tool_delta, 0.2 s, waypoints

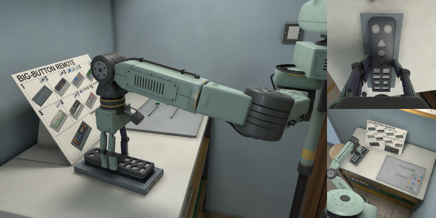R -126 364 625, 1 100 0, 45 -1 90, 57. Camera 419, 0 34 94, 100 0 0

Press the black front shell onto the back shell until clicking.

R500500504500500500492
